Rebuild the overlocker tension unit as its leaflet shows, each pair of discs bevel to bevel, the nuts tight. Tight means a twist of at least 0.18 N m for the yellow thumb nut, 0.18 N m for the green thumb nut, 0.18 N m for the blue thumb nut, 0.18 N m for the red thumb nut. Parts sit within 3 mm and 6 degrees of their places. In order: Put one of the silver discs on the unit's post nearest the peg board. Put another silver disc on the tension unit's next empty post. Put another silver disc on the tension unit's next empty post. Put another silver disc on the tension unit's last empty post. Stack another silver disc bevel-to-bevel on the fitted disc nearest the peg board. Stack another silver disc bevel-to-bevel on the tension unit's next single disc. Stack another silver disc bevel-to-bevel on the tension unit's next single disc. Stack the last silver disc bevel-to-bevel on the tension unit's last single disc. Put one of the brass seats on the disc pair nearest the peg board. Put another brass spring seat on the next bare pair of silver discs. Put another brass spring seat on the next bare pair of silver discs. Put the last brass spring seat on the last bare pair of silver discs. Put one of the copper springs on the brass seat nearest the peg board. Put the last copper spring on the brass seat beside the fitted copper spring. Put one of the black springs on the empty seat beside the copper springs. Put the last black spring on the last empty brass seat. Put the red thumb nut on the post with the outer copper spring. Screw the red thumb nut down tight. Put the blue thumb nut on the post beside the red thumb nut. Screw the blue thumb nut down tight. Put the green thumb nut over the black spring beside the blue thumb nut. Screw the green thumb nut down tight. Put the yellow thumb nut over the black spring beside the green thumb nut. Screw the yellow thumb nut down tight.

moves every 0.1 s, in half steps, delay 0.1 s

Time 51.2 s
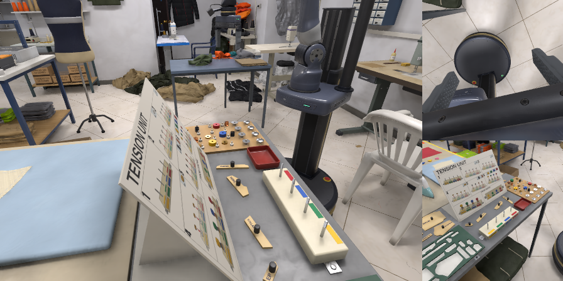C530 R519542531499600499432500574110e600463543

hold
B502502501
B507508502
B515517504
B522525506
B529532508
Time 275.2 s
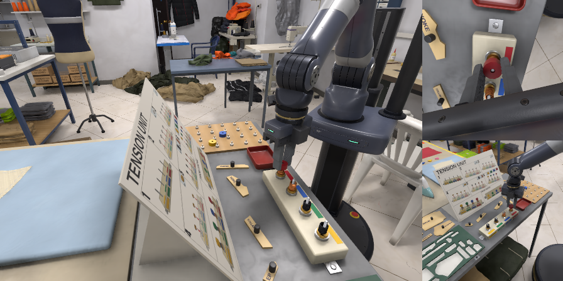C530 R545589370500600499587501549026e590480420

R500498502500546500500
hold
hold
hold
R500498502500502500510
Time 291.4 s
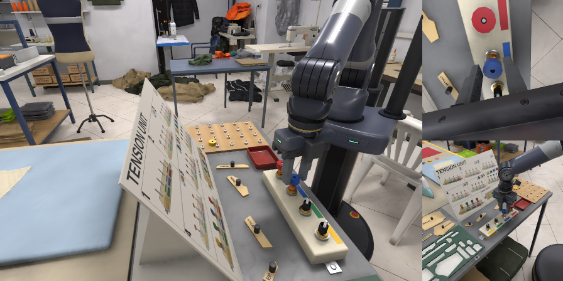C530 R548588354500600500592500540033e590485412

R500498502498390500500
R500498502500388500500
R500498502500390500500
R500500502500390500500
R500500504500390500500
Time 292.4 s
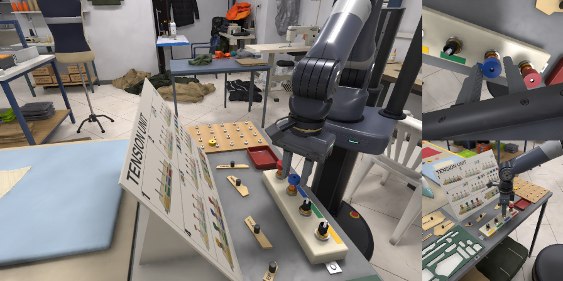C530 R548588354500600499421500562033e591484412

R500500502500390500500
R500500502500390500500
R502498502500390500500
R500498502500390500500
R500498502500390500500
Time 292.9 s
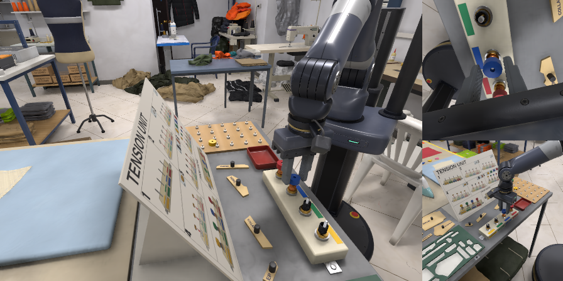C530 R548588354500600500407500464033e590485412

R500498502500390500500
R502498502498390500500
R502498502498392500500
R500498504500390500500
R500498502500390500500
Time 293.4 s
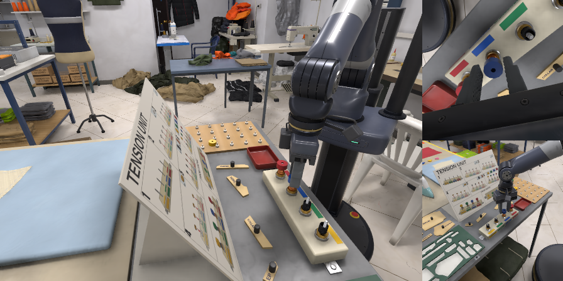C530 R548588354500600499482500402033e590484412

R500500502500390500500
R500500502500400500500
R500498502500436500500
hold
R502498502500496500500
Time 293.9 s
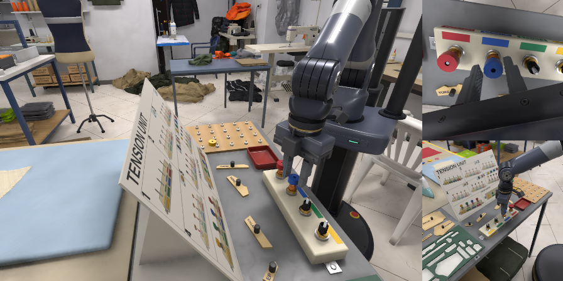C530 R548588354500600500558500419033e590485412

R502498502500500500493
hold
hold
R500498502498500500493
hold
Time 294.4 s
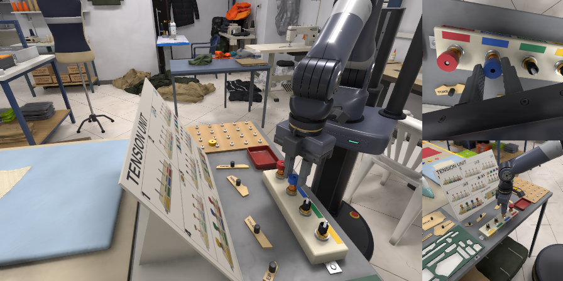C530 R548588354500600500558500419026e591485412

R500498502500500500500
hold
hold
R500500502500546500500
R500500502500592500500
R500500504500608500500
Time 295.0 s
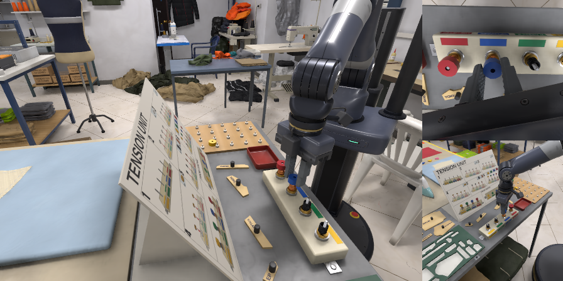C530 R548588354500600500538500408026e591485412

R500500504500608500500
R500500504500610500500
R500500504500612500500
R500500504500610500500
R500500504500610500500
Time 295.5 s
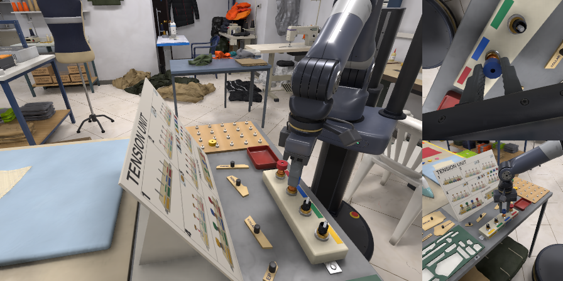C530 R548588354500600499441500419026e590485412

R500500506500610500500
R500500506500610500500
R500500506502608500500
R500500506502610500500
R500500506502612500500
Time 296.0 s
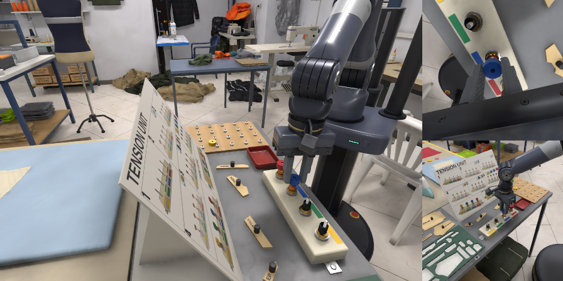C530 R548588354500600499400500508026e590485412

R502500506500612500500
R502500506500608500500
R502500506502610500500
R502500506502610500500
R502500506500610500500
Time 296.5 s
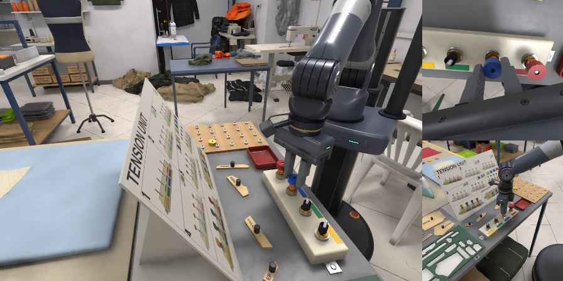C530 R548588354500600499456501590026e590484412

R502500504500610498500
R502500504502610498500
R502500504500610500500
R502500504500610500500
R502500504500610500500
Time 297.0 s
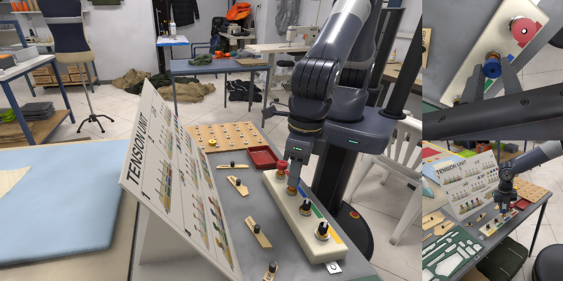C530 R548589354500600499554501584026e590484412

R502500502500610500500
R502500502500610500500
R502500502500610500500
R502500502500608500500
R500500502500602500510
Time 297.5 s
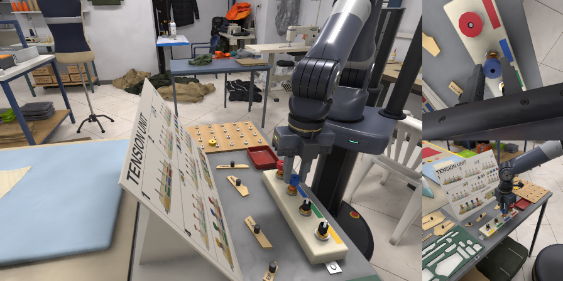C530 R548589354500600499600500496026e590485412

R500498502500564500507
hold
R500498502500504500500
R500498502500492500500
R500498502500454500500
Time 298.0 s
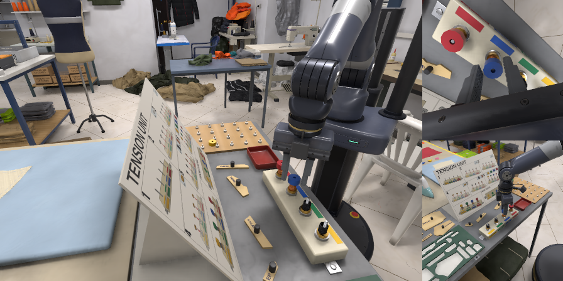C530 R548589354500600500591500459033e590485412

R502498502500414500500
R502498502500394500500
R500498502500388500500
R500500502500390500500
R500500502500392498500
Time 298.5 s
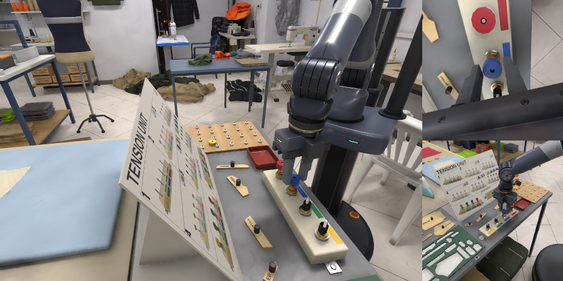C530 R548589354500600500591500540033e591485412

R500498502500390498500
R500498502498390500500
R502498502498390500500
R500498502500390500500
R500498502500390500500
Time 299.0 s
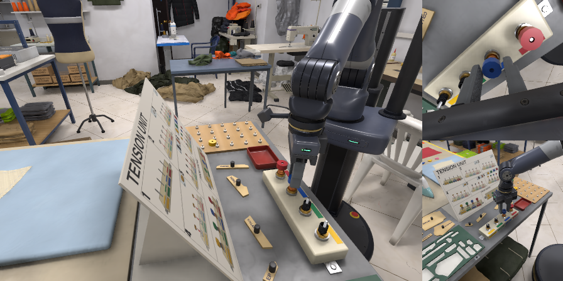C530 R548589354500600499512501599033e590484412

R500500502500390500500
R500498502500390500500
R500498502500390500500
R502498502500390500500
R502498502500390500500
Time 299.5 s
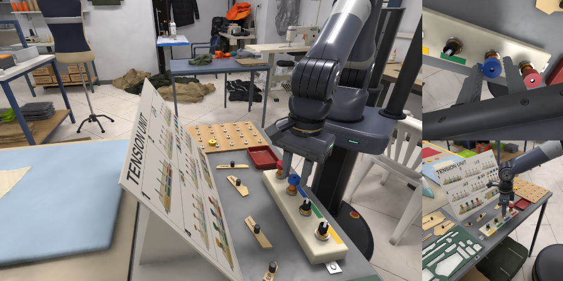C530 R548589354500600499421500562033e590485412

R500498502500390500500
R500498502500390500500
R500500502500390500500
R500500502500390500500
R500498502500392500500
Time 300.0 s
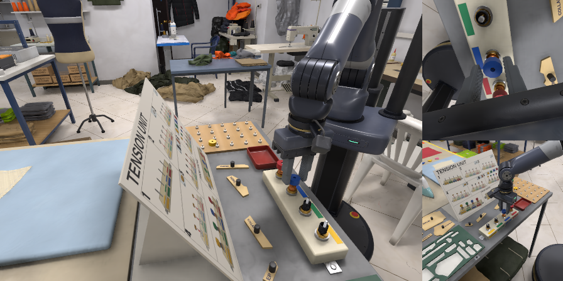C530 R548589354500600499407500464033e590485412

R500498502500392500500
R502498502500390500500
R502498502500388500500
R500498502500390500500
R500498502500390500500
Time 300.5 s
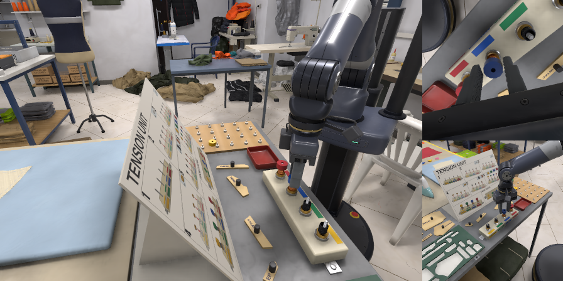C530 R548589354500600500482500402033e590485412

R500500504500390500500
R500498504500396500500
R500498502500438500500
R500498502498476500500
hold
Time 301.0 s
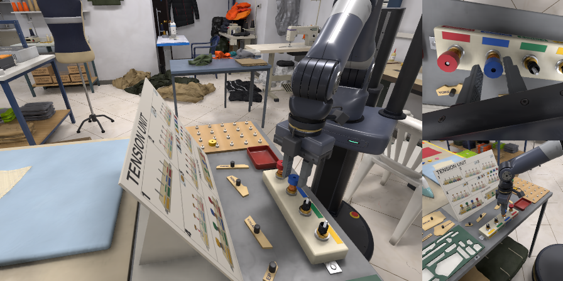C530 R548589354500600500558500419033e590485412

R500498502500502500493
hold
hold
R500498504500500500493
hold
